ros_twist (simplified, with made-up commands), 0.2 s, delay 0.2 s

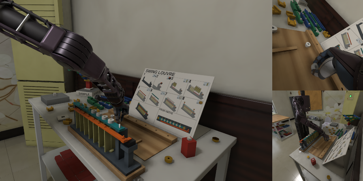R 567 -176 810, 0 0 -100, 87 50 0, 13, tips 13 25 104, 20 51 105, 5 49 105, -8 34 54, -18 33 48. Base. Camera 107 -790 1143, 66 71 -23, 74 -68 2

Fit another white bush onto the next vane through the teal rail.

twist: {linear: {x: -0.188, y: -0.042, z: 0.157}, angular: {x: -0.01, y: -0.01, z: 0.16}}
gripper: {position: 0.000}
thumb: {thumb_x: 0.000, thumb_y: 0.000, thumb_z: 0.000}
index: {index_x: 0.000, index_y: 0.000, index_z: 0.000}
middle: {middle_x: 0.000, middle_y: 0.000, middle_z: 0.000}
ring: {ring_x: 0.000, ring_y: 0.000, ring_z: -0.007}
little: {little_x: 0.000, little_y: 0.000, little_z: 0.000}
cmd_vel: {linear: {x: 0.000, y: 0.000}, angular: {z: 0.00}}
